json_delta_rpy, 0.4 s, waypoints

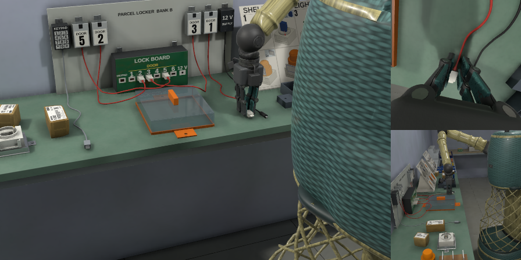R 556 -142 23, 0 0 -100, -28 -96 0, 17. Camera -577 1006 780, 68 -57 -46, -63 -77 1

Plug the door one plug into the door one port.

{"arm": {"position": {"x": 22.8, "y": 16.2, "z": 79.4}, "rotation": {"roll": -0.3, "pitch": -0.3, "yaw": 10.9}, "grip": 0.00}}
